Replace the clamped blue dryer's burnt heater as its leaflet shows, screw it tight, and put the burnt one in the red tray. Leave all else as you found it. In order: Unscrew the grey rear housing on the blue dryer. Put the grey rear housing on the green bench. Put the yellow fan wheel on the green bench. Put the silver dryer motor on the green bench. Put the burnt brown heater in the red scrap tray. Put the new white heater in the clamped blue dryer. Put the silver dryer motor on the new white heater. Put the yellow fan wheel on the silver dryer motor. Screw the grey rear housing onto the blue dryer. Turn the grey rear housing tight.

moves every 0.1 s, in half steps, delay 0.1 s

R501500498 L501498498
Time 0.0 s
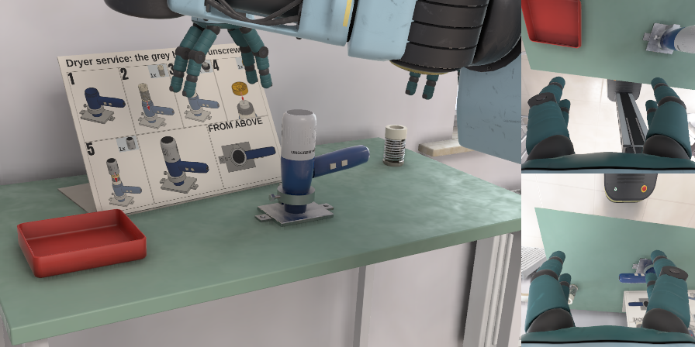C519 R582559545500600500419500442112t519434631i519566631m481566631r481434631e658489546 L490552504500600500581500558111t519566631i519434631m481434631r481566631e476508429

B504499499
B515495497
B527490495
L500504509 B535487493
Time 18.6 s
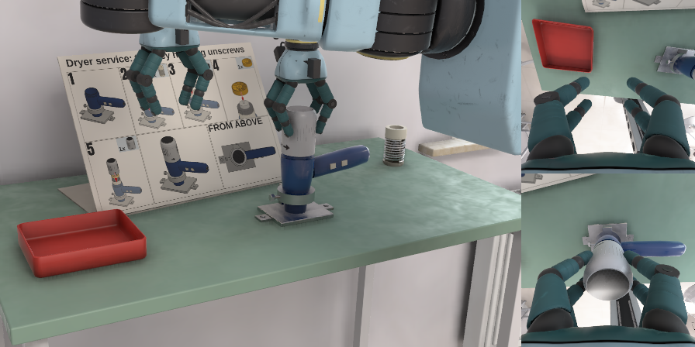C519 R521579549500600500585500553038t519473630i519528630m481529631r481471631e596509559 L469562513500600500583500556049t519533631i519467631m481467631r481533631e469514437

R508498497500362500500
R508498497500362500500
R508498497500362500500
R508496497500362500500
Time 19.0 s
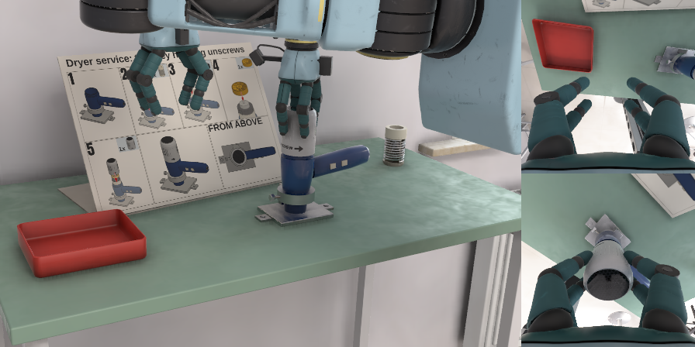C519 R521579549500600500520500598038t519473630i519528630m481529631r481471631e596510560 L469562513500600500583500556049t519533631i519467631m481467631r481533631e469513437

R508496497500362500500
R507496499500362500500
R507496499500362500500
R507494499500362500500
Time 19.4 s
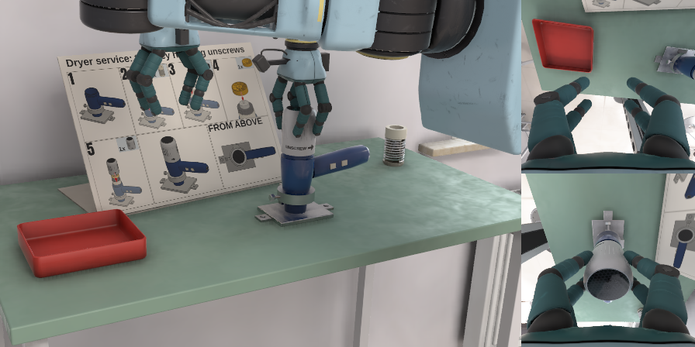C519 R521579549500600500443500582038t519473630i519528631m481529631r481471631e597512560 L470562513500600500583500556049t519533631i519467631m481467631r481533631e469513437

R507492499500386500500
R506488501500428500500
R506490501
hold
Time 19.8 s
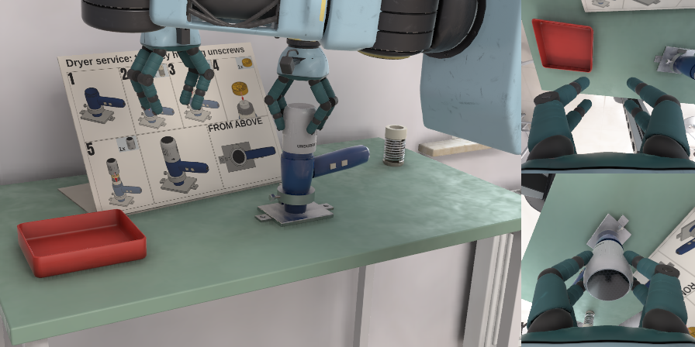C519 R522578549500600500407500535038t519473630i519528630m481529631r481471631e597513560 L470562513500600500583500556049t519533631i519467631m481467631r481533631e469513437

hold
R503498499
hold
hold
R503482499
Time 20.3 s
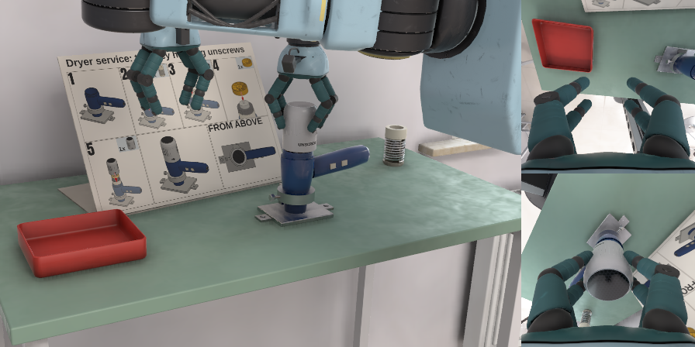C519 R522577549500600500406500534038t519473630i519528630m481529631r481471631e597513560 L470562513500600500583500556049t519533631i519467631m481467631r481533631e469513437

R503462499500502500500
R503438499500508500500
R505424498500516500500
R509416500500522500500
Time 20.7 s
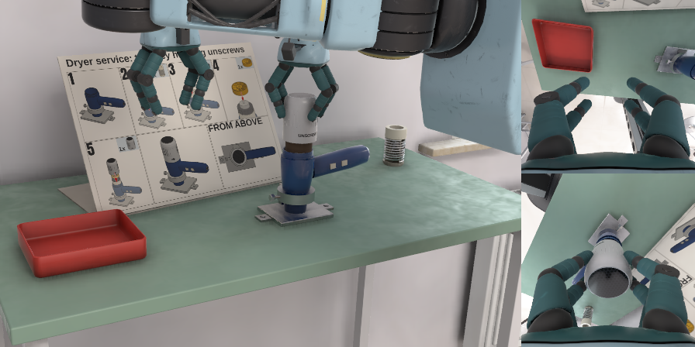C519 R522569549500600500407500538038t520473630i519528630m481529631r481471630e598509560 L470562513500600500583500556049t519533631i519467631m481467631r481533631e469513437

R520420500500526500500e513456500 L506498501
R546440506500526500500 L516498508
R573468509498526499500 L533500520
R602500514498526499500t499524492i501461481m501458479r501541480 L558500536
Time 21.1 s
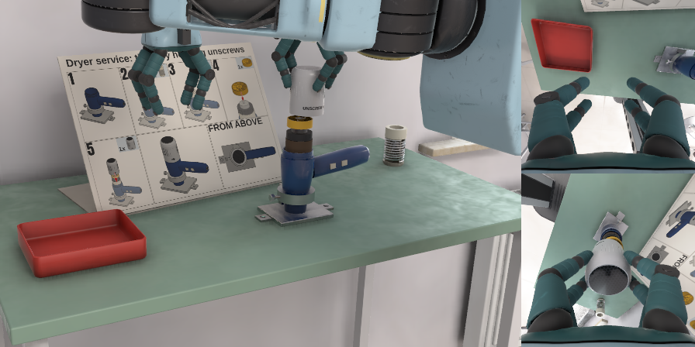C519 R527558549499600500414499551038t520473630i519528630m481529631r481471630e604502563 L471562514500600500583500556049t519533631i519467631m481467631r481533631e469514438

R619526515498526499500 L581502553
R625548516499526497500 L600502564e509490575
R621562514499524497500 L609504570
R617572514499524497500 L610504571
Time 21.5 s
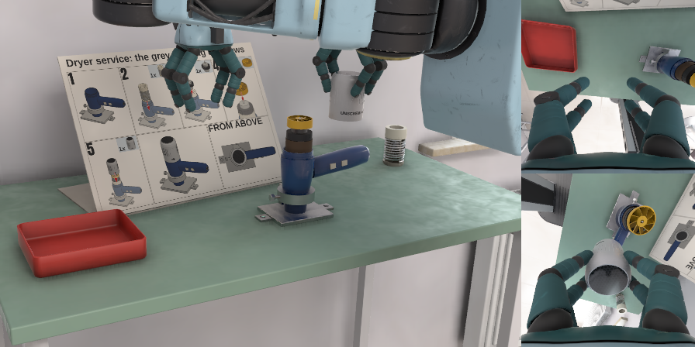C519 R544563552499600500421499562038t520473630i519528630m481529631r481471631e617503568 L484562523500600500583500556049t519533631i519467631m481467631r481533631e470513446

R611580512498526499500 L610504571
R608586510498526499500 L610504571
R603590510498526499500e587532503 L610504571
R599594511499524497500 L609504570
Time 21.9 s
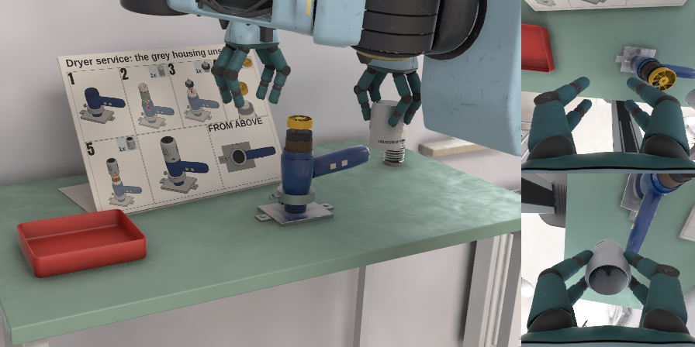C519 R562577554499600500431499573038t520473630i519528630m481529631r481471631e634509572 L502563535500600499583501556049t519533631i519467631m481467631r481533631e474512462

R591598509501526498500 L603508568
R577604505501526498500 L585518555
R560608504500526500500 L563530540
R537598502500524500500 L535540520
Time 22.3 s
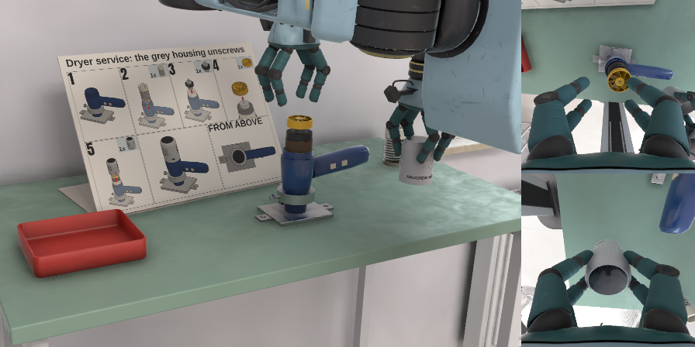C519 R577594556500600500443500582038t520473630i519528630m481529631r481471631e648515571 L519565547500600499583501556049t519533631i519467631m481467631r481533631e482512478

R518580499500524500500 L516544508
R503556497t498524492i501461481m501459480r501541480 L504542500
R500536496i501461481m501459480r501541480 L499538497
R499520497i501461481m501459480r501541480 L499526497
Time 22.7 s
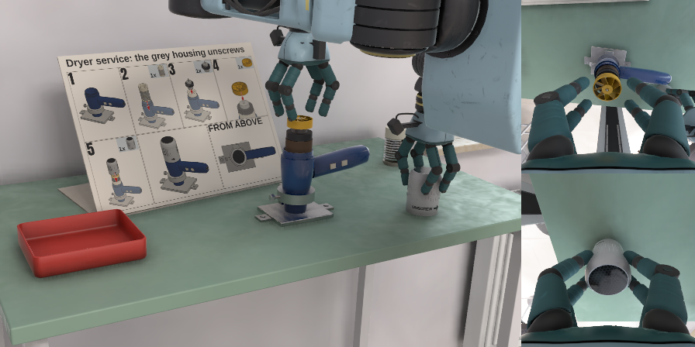C519 R580607557500600500454500589038t520473630i519527630m481529631r481471630e649521571 L522572549500600500583500556049t519533631i519467631m481467631r481533631e485515482

R501516498500502500500i501461481m501459480r501541480
Rt499525490 L499504502
hold
hold
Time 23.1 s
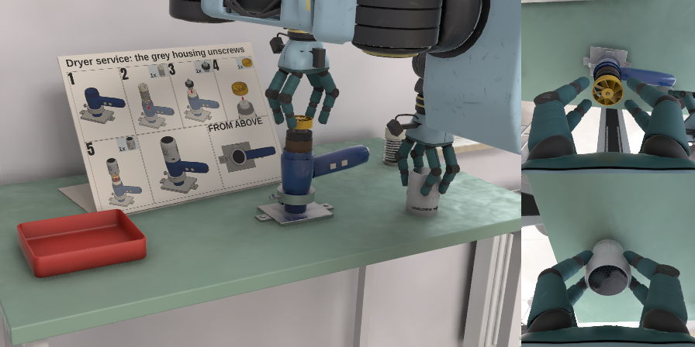C519 R580607557500600500455500589038t520473629i519527630m481529631r481471630e649522571 L522575549500600500583500556049t519533631i519467631m481467631r481533631e485517482

hold
hold
hold
L497500501
L496500500
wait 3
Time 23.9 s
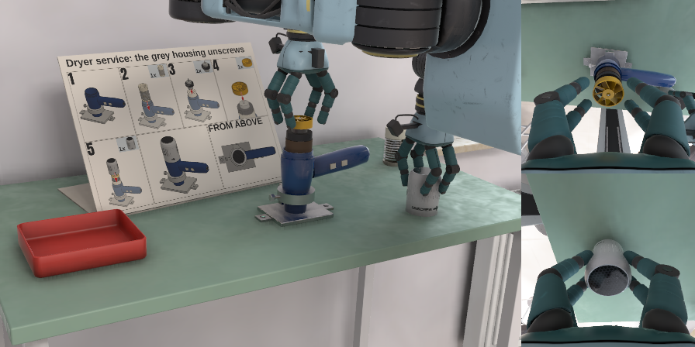C519 R580607557500600500454500589038t520473629i519527630m481529631r481471630e649522571 L521575549500600500583500556049t519533631i519467631m481467631r481533631e485517481

Rt498522493i500464484m500462483r500538484 L499502502t500494500i500506500m500506500r500494500
Rt498518495i500470489m500468488r500531489 L501504503t500488500i500512500m500512500r500488500
Rt498515496i500475491m500473491r500527491 L501504503t500488500i500512500m500512500r500488500
Rt499510498i500482495m500481495r500519495 Lt500489500i500512500m500512500r500488500
Rt500504499i500494499m500493499r500507499 Lt500496499i500506499m500506499r500494499
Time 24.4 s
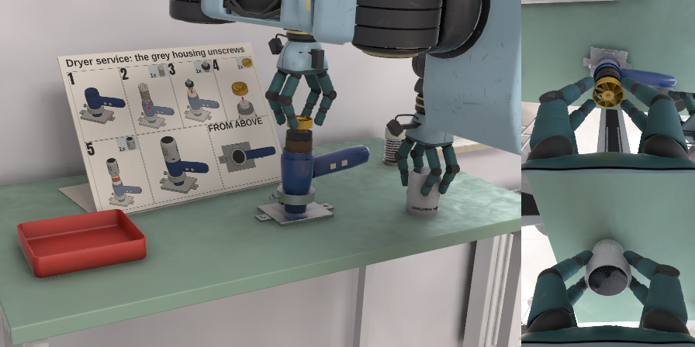C519 R580607557500600500454500589038t520473629i519527630m481529631r481471630e649522571 L521575549500600500583500556031t519523631i519476631m481476631r481525631e485517482

R501514498t500499500i500501500m500501500r500499500 L500498500t500494497i500511496m500511496r500490496
Rt500498500i500503500m500503500r500497500 L498486499t500491496i500516493m500517493r500484494
R501508498t500496500i500505500m500504500r500496500 L498470499i500515494m500516494
R501484498t499488501i500513500m500512500r500489500 L497452492m500514495r500486495
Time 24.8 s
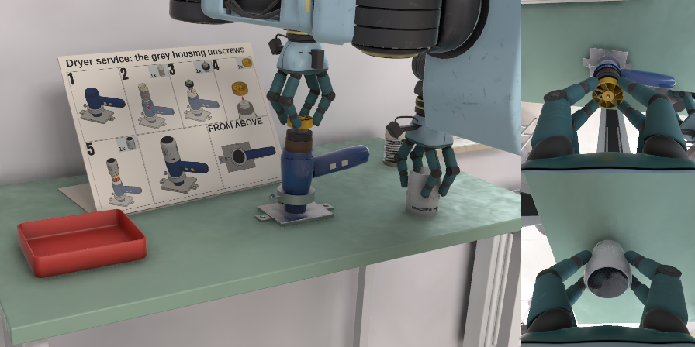C519 R580608557500600500455500589043t520471630i519530630m481531631r481468630e649522571 L521575549500600500583500556023t519520630i519480631m481480631r481520630e485517482

R502458496t499486501i500513500m500512500r500487500 L491444481
R502432496t499490501i500509500m500508500r500492500 L478454457
R497414497t499497500i500503500r500498500e511462501 L462474434
R477404494t500501500e490454502 L447504414
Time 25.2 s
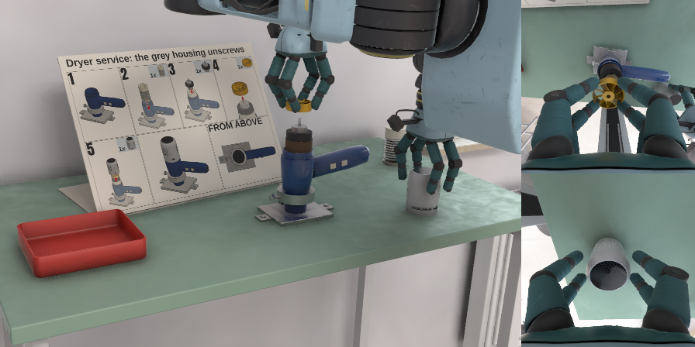C519 R581603557500600500455500589068t519458631i519541631m481542631r481457631e651520570 L520567547500600500583500556022t519520630i519481630m481481630r481520630e483513479

R451400491t500506500i500494500m500494500r500506500e462456506 L438528401
R420408487i500494501 L435554397
R399416484t500506500r500506500 L438570401
R385422482t500505500i500495500m500495500r500506500 L444584408
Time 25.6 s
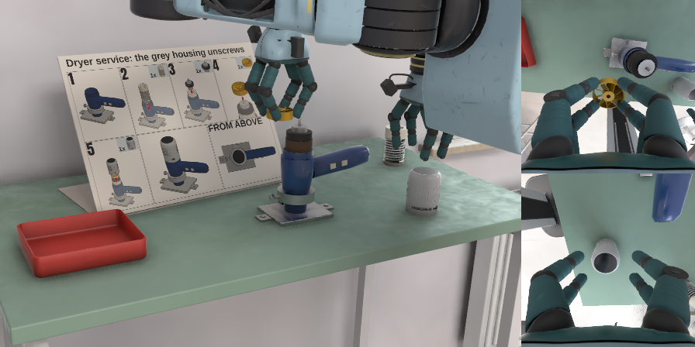C519 R574587556500600500455500589061t519462631i519538631m481539631r481461631e647513571 L511570532500600501583500556022t519520630i519481630m481481630r481520630e474515464

R380426482t500503500i500496500m500496500 L448590412
R379430481t500506500i500490499m500490500r500510500 L449592415e483524413
R377436480t500502500i500497500m500497500r500503500e384472479 L451592416
R372446481t500507499i500491499m500491499r500509499e377480470 L451592416
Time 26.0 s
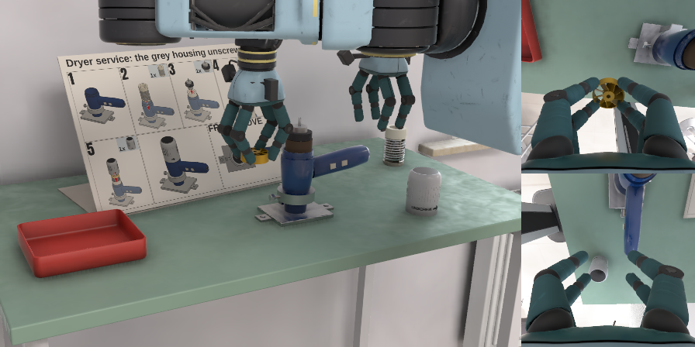C519 R554575554501600500455501589050t519467631i519533631m481533631r481467631e628509571 L501585517500600500583500556022t519520630i519481630m481481630r481520630e470520448

R370460481t500498500i500503500m500502500r500497500e375488460 L452592418
R377484480e382504454 L458598425
R392504485t500496501r500495501 L465600437
R424526489 L479590459
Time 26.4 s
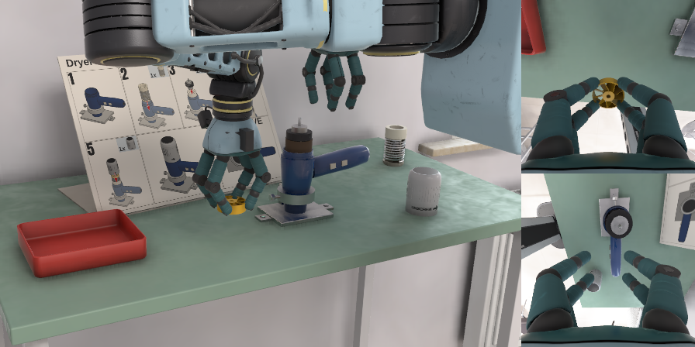C519 R532567550501600499455501589046t519468631i519530631m481530631r481470630e607506565 L493601504500600500583500556022t519520630i519481630m481481630r481520630e469523434

R454542494 L490576478
R483552499 L500554491
R497552501 L503536499
R504548502 L504518500
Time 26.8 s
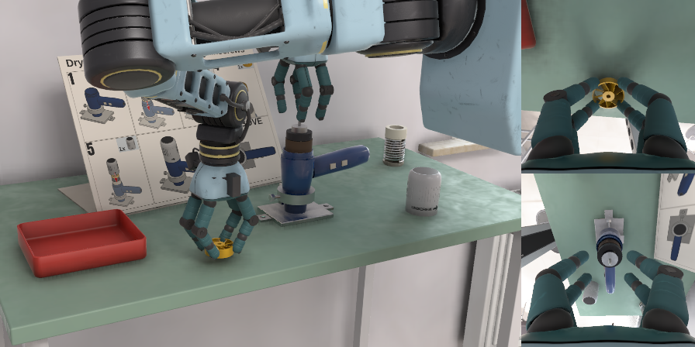C519 R521573548501600499455501589050t519467631i519533631m481532631r481467631e597510560 L489615498500600500583500556022t519520630i519481630m481481630r481520630e470527432

R503542499
R503528499
R503516499
hold
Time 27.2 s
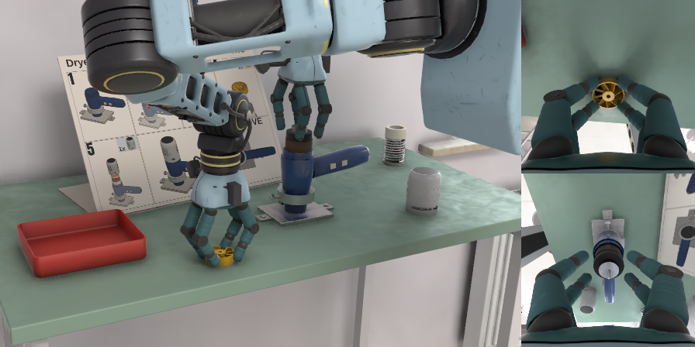C519 R521580549500600500455500589050t519467631i519533631m481532631r481467631e596513560 L490617498500600500583500556022t519520630i519481630m481481630r481520630e470528432

hold
hold
hold
Li501513496m501513495r501486495
hold
L504500500
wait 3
Rt500506500i500494500m500494500r500506500
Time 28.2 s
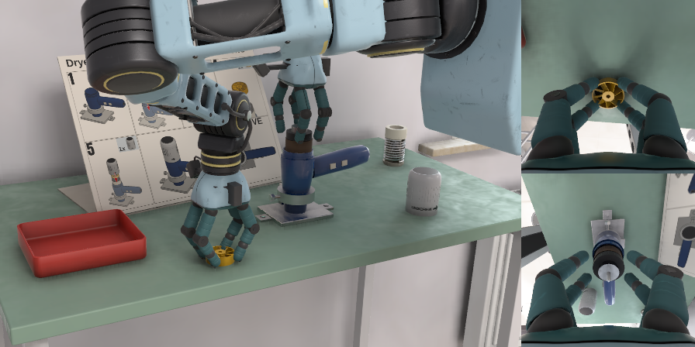C519 R521581549500600500455500589050t519467631i519533631m481532631r481467631e596514560 L490617498500600500583500556023t519519630i519480630m481481630r481520630e470528433

R502500501t500512500i500488500m500488500r500512500
Rt500512500r500512500 Lt499492498i501513496m501513496r501486495
Rt500511500i500488500m500489500r500512500 Lt499494499i501510497m501510497r501489497
R503500499t500503499i500496499m500496499r500505499 L503498499t500498499i500503499m500503499r500496499
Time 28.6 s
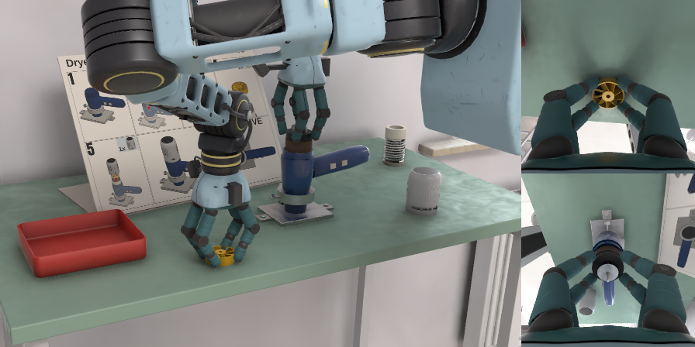C519 R521581549500600500455500589030t519477631i519523631m481523631r481476631e596514560 L490617498500600500583500556023t519519630i519480630m481480630r481520630e470528433

R503498499t500505498i500492498m500490497r500510497 Lt500501500i500499500m500499500r500501500
R503484499t500506497i500491497m500489496r500511496 L503498499t500503500i500497500m500497500r500503500
R504464500i500491497 L503494499t500501500i500499500m500500499r500501500
R511444505 L503480499t500502500i500498500m500498500r500502500
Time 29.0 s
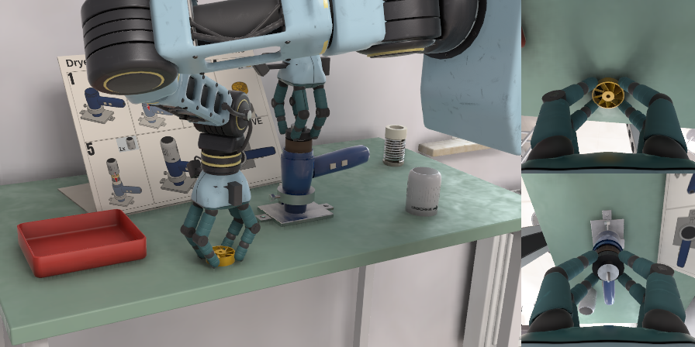C519 R521580549500600500455500589026t519479630i519522631m481522631r481478631e596514560 L490617498500600500583500556027t519522630i519478631m481478631r481523631e470528432

R523436513500504500500t499504499i500491497 L504458502t500510500i500490500m500490500r500509500
R546452528t499505498i500489496m500488496r500511496 L512430512t499513500i500487500m500487500r500513500
R571474546500506500500t499507498i500488496m500487496r500513496 L522406528i500490500m500489500r500510500
R594500563500506500500t500508498i500487496m500485495r500515495 L536398552t499504500m500495500r500505500
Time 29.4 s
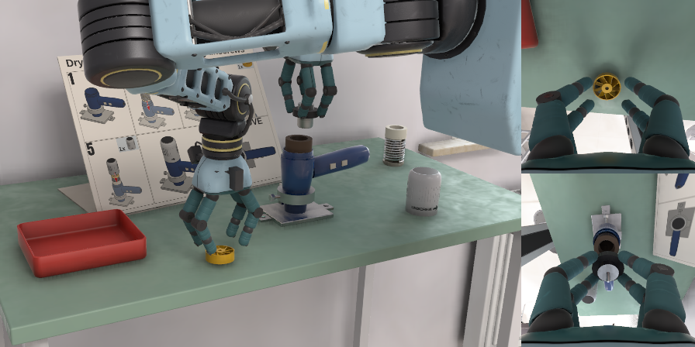C519 R525571552500600500456500590026t519479630i519521630m481521631r481478631e600509562 L490609499500600500583500556046t519532630i519469631m481469631r481531631e470527431

R606514571500506500500 L548400573
R612524576500506500500 L556404588t500499501
R612530576499506497500m500486495e606506527 L561406592t500500501
R613536575499506497500 L563410593
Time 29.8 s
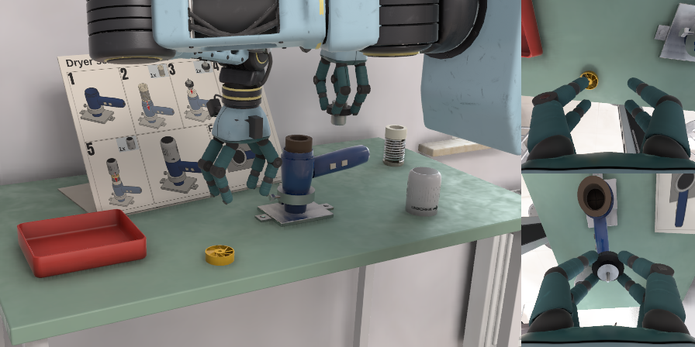C519 R545574566499600500460500592025t519479630i519521630m481521630r481478631e621510570 L499591513500600500583500556051t518533631i519466631m481466630r481533631e469522444

R610544573501506498500 L564414596
R605556569501506498500 L568426600
R600568564 L570438605
R591580560498506499500 L573456609e556480621
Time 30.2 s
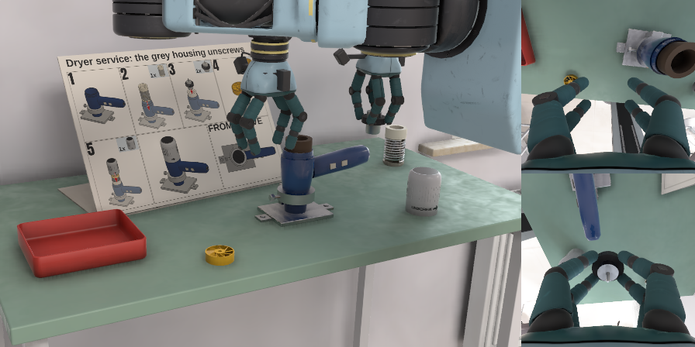C519 R560581576499600500462500593025t519479630i519521630m481521630r481478631e634512572 L508579528500600500583500556051t518534631i519466631m481466631r481533631e472519458

R583590554500506500500 L569472607
R571600546500506500500 L558496589
R557606535501506498500 L543518564
R536596521 L525536536
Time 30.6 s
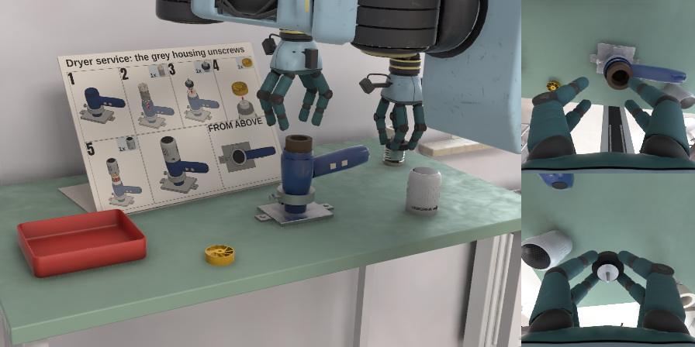C519 R574597586500600499465500594025t519479630i519521630m481521630r481478631e645518572 L519575546500600499583501556051t518534631i519466631m481466631r481533631e482516477

R516580508503506499500e487526500 L508546515
R504556500 L501548503
R500536496 L497542497
R500518496 L500530496
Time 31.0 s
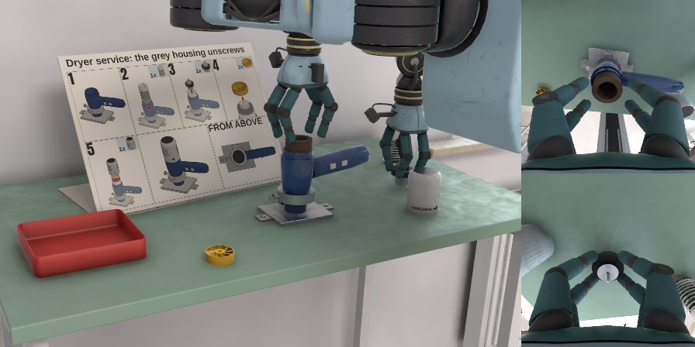C519 R577611588500600500468500595025t519479630i519521630m481521630r481478631e645523571 L522582549500600499583500556051t518534631i519466631m481466631r481533631e486519482

hold
hold
hold
hold
hold
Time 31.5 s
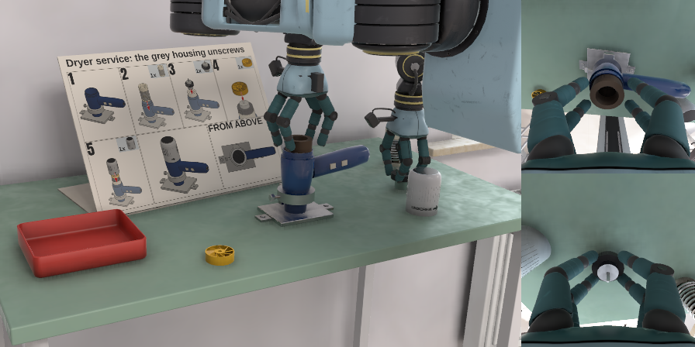C519 R577612588500600500468500595025t519479630i519521630m481521630r481479631e644524571 L522585549500600500583500556051t518534631i519466631m481466631r481533631e486521482

L499498497
L497498497
hold
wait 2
Rt499506498i500490497m500490497r500511496 L499500497t500494500i500506501m500505501r500494501
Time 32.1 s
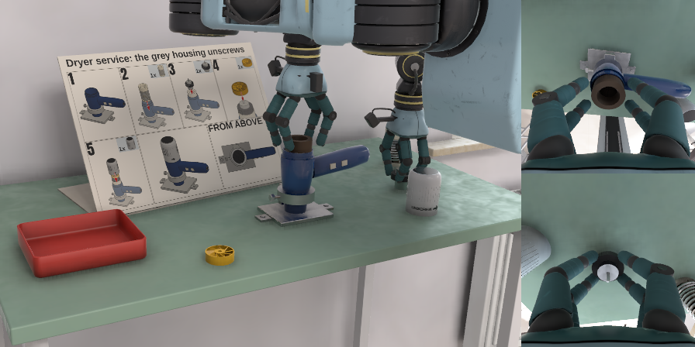C519 R577612588500600500468500595025t519479630i519521630m481521630r481479631e644524571 L521585549500600500583500556051t518534631i519466631m481466631r481533631e485521482

R501498498t500502499i500497499m500496499r500504499 L500502500t500488500i500512501m500512501r500488501
Rt500499500i500501500m500501500r500499500 Lt500488499i500512500r500488500
R499496497t500499500i500501500m500501500r500499500 Lt500489500i500512500m500512500r500488500
R499484497t500497500i500503500m500503500r500497500 Lt500496499i500505498m500505498r500495498
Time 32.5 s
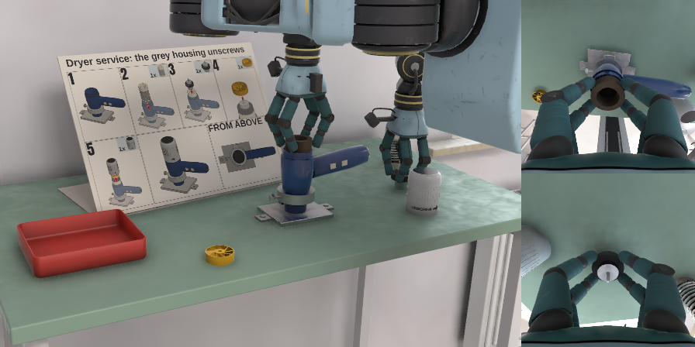C519 R577612588500600500468500595028t519478630i519522630m481522630r481477631e644524571 L521585549500600500583500556031t518523631i519476632m481475632r481524632e485521482

R499466497t500495500i500505500m500505500r500495500 L500496496t500494498i500510497m500511497r500490497
R501442498t500486500i500514500m500514500r500486500 L500482496t500490496i500516494m500517494r500484494
R502428501m500512500r500488500 L500464496
R503424517t499492500i500509500m500508500r500492500 L499440497
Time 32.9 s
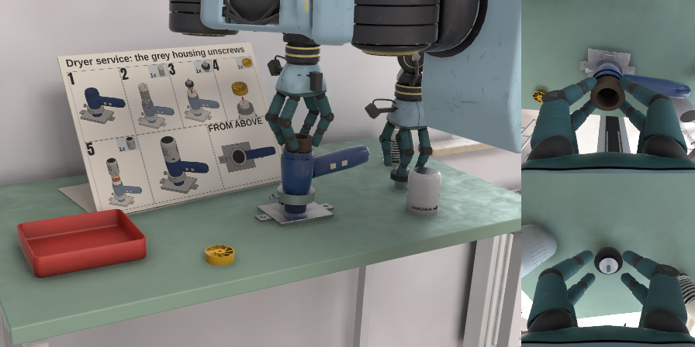C519 R577606588500600500468500595044t519469631i519530631m481530631r481469631e645522571 L521584549500600500583500556027t519522630i519478631m481477631r481522631e485521482

R503430537 L499422497
R506446567 L499412497
R508462592 L494412495
R512474611 L478428485
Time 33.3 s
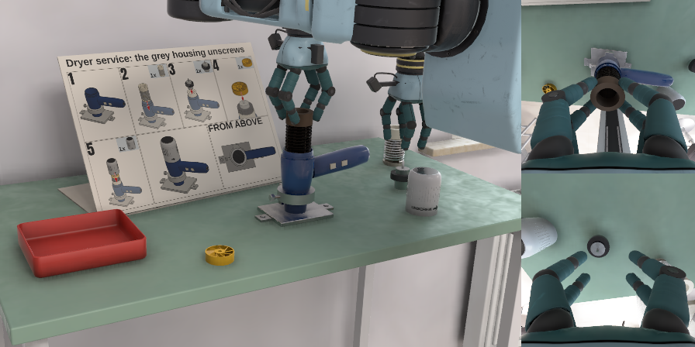C519 R577595596500600500468500595055t518464630i519536630m481535631r481465631e647518571 L521572549500600500583500556027t519521630i519478631m481477631r481522631e485516481

R513478619 L457450474
R512478616 L429478458
R509478608 L406500445
R508482587 L391514436
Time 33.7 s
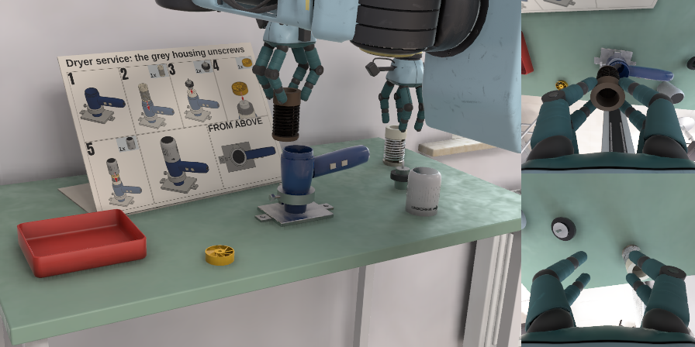C519 R580592616500600499468501595055t518464630i519536630m481535631r481465631e641518572 L513564545500600500583500556027t519521630i519478631m481477631r481522631e481512476

R506488562 L385524434
R505492533 L385530434
R502496514 L385532434
L387532434
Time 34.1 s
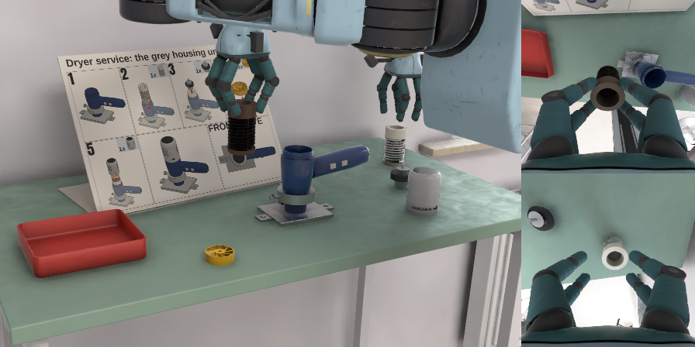C519 R580590626500600499468501595055t518464630i519536630m481535631r481465631e634520572 L494568534500600500583499556027t519521630i519478631m481477631r481522631e473515462

L387532434
L386534436
L387534434
L387534434e493506444
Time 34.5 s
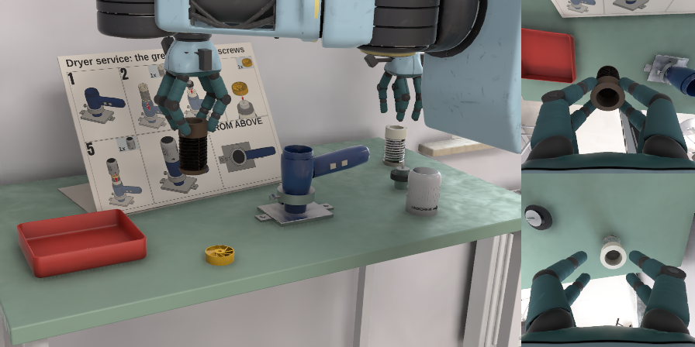C519 R580590627500600500468500595055t518464630i519536630m481535631r481465631e633520572 L475574523500600500583500556027t519521630i519478631m481477631r481522631e470517448

L387532434e496504452
L386532436e499504455
L388532437
L392532439
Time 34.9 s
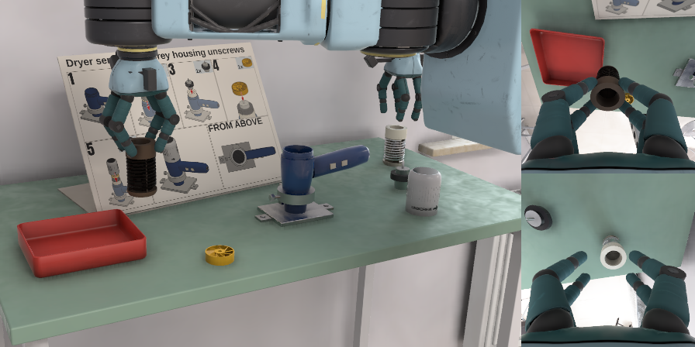C519 R580590626500600500468500595055t518464630i519536630m481535631r481465631e633520572 L455580513501600500583499556027t519521630i519478631m481477631r481522631e469518438

L399530442
L417524451
L440516463
L466510478
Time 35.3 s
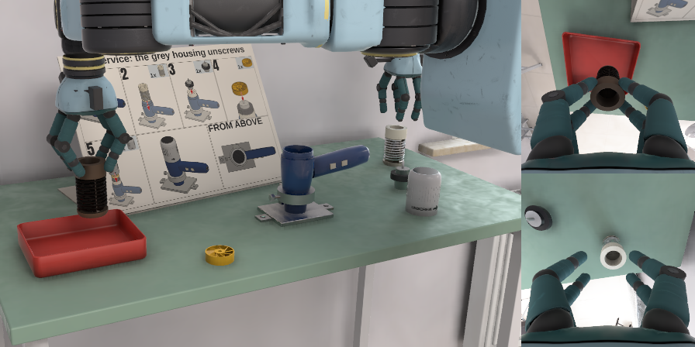C519 R580590626500600500468500595055t518464630i519536630m481535631r481465631e633520572 L438585503501600500583499556027t519521630i519478631m481477631r481522631e469520433

hold
hold
hold
hold
hold
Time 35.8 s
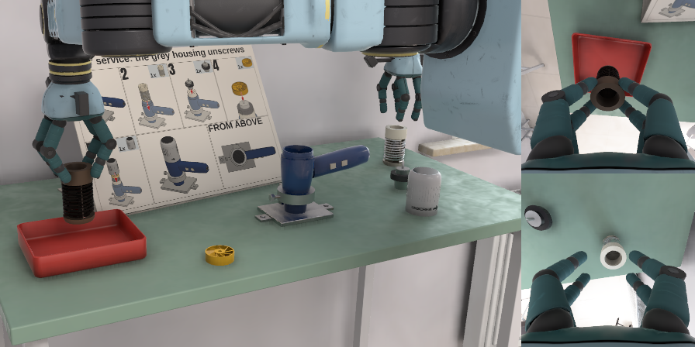C519 R580590626500600500468500595055t518464630i519536630m481535631r481465631e633520572 L435586501500600500583500556027t519521630i519478631m481477631r481522631e469520433

hold
L504496500
R502498496 L506496501
Li501515495m501517494r501485495
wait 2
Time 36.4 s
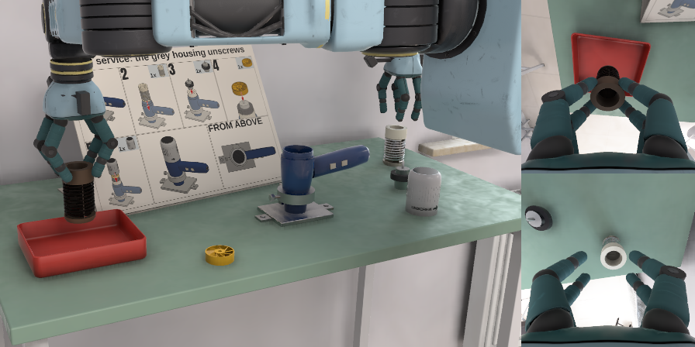C519 R580590626500600500468500595055t518464630i519536630m481535631r481465631e633520572 L436586502500600500583500556027t519521630i519478631m481477631r481522631e469520433

R503510508 L503516499
R502522514 L503536499
R502534514 L502558501
R500540509 L500568500
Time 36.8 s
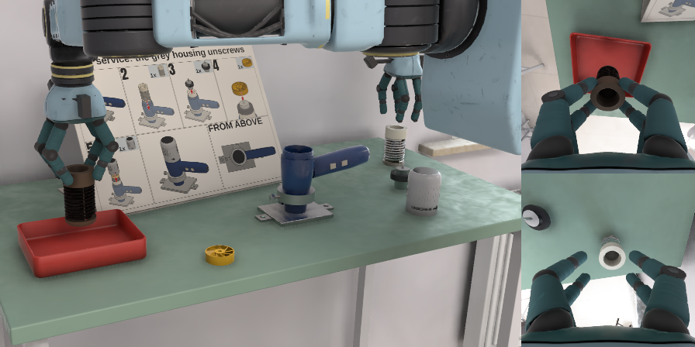C519 R580591627500600500468500595055t518464630i519536630m481535631r481465631e632521572 L436588502500600500583500556027t519521630i519478631m481477631r481522631e469521433

R501542503 L501558498
R503538499500500500500t500506500i500494500m500494500r500506500 L502542496t500493498i501511497m501512496r501489497
R503526497t500512500i500488500m500488500r500512500 Lt500498499i500504499m500504499r500496499
R503514497r500512500 Lt500501500i500499500m500499500r500501500
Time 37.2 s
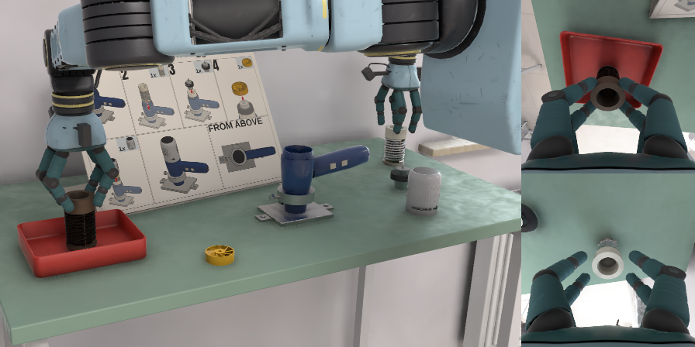C519 R580598629500600500468500595054t518465631i519535630m481534631r481465631e628525572 L436598502500600499583500556027t519521630i519478631m481477631r481522631e469524435

R503506497t500511500i500488500m500489500r500512500 Lt500503500i500497500m500497500r500503500
Rt500502500i500498500m500499500r500502499 L503496499t500501500i500499500m500499500r500501500
Rt500503499i500495499m500494499r500506498 L503484499t500502500i500498500m500498500r500502500
R503496497t500506498i500489497m500488496r500511496 L504466500t500509500i500490500m500491500r500509500
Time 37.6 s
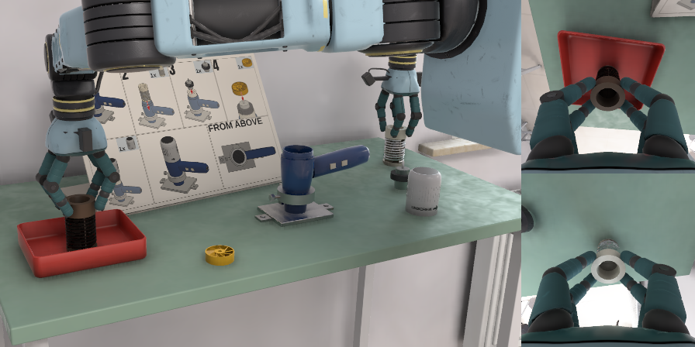C519 R580600629500600500468500595032t518476631i519524631m481525631r481476631e628526571 L436599502500600500583500556032t519524630i519475631m481474631r481525631e469525435

R502482496t500510497i500485495m500483495r500515495 L513448500t500510500i500489500m500490500r500510500
R498464490i500486496r500514496 L526440497i500491500m500492500r500509500
R484446473m500486496 L554454494t500504500
R468436450i500488496e518460504 L581474491
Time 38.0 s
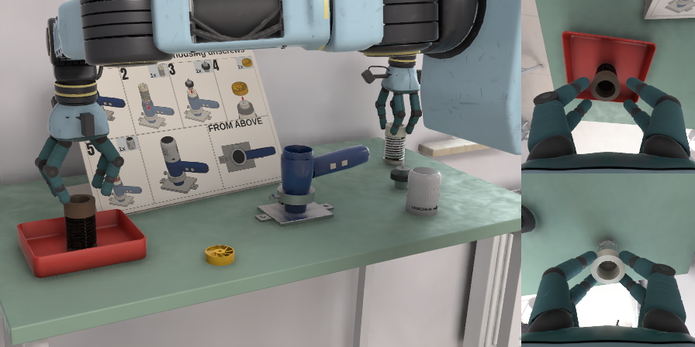C519 R580598629500600500468500595029t519478630i519522630m481522630r481478630e629524572 L437592502500600500583500556050t519533630i519467631m481466631r481533631e469523433

R450434426e519456502 L606498490t500501501
R436438409e506460501 L620514489
R430444399e496468500 L624530489
R424446397e486472498 L624542489
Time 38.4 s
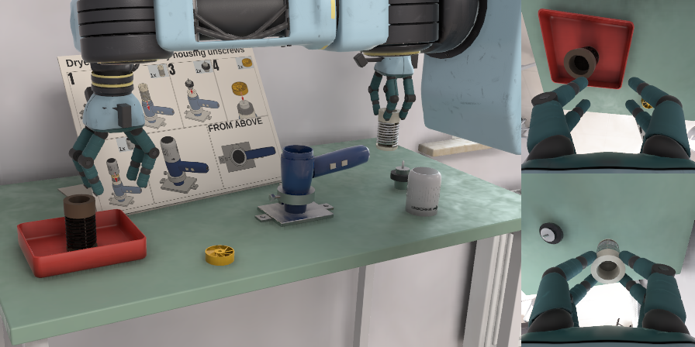C519 R573587619500600501468499595028t519478630i519522630m481522630r481478630e633517572 L453590501499600500583501556053t519535631i519465631m481465631r481535631e470521427

R424446397e475472497 L621550490
R425446395e467470496 L620556489
R425446395 L613558489e499512517
R425446395 L604554491
